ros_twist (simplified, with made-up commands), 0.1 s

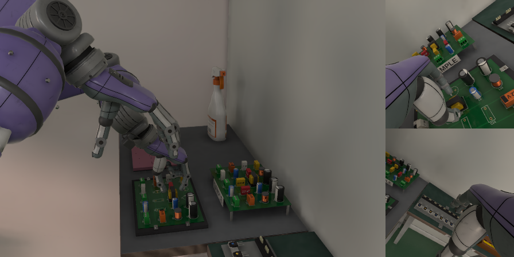R 459 -238 285, 0 0 -100, 100 0 0, 96, tips 15 -12 123, 21 106 124, 4 106 125, -13 107 122. L 543 42 47, 1 0 -100, -100 -3 -1, 18, tips 15 -24 124, 15 -70 126, 6 -43 73, -10 -40 65. Base. Camera 467 -822 546, 14 92 -37, 99 -15 -1

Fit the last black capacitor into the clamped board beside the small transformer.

right_twist: {linear: {x: 0.000, y: 0.000, z: 0.000}, angular: {x: 0.00, y: 0.00, z: 0.00}}
right_gripper: {position: 0.096}
right_thumb: {thumb_x: 0.000, thumb_y: 0.000, thumb_z: 0.000}
right_index: {index_x: 0.000, index_y: 0.000, index_z: 0.000}
right_middle: {middle_x: 0.000, middle_y: 0.000, middle_z: 0.000}
right_ring: {ring_x: 0.000, ring_y: 0.000, ring_z: 0.000}
left_twist: {linear: {x: 0.008, y: 0.050, z: 0.083}, angular: {x: 0.00, y: 0.00, z: 0.18}}
left_gripper: {position: 0.014}
left_thumb: {thumb_x: 0.000, thumb_y: 0.038, thumb_z: 0.000}
left_index: {index_x: -0.010, index_y: -0.025, index_z: 0.010}
left_middle: {middle_x: 0.000, middle_y: 0.000, middle_z: 0.000}
left_ring: {ring_x: 0.000, ring_y: 0.000, ring_z: 0.000}
cmd_vel: {linear: {x: 0.000, y: 0.000}, angular: {z: 0.00}}
